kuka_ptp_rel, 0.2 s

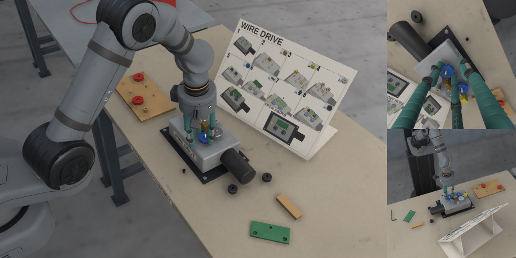R joints 16 -29 35 106 -11 38 -92, 601 41 89, 10 1 -99, -99 -10 -10, 46. Torso joints 801. Base. Camera 161 -584 877, 39 60 -70, 84 -54 2

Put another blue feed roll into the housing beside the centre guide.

PTP_REL {A1 -0.10, A2 -0.15, A3 -0.28, A4 0.64, A5 -0.46, A6 -0.88, A7 1.02}
GRIP(56.7)
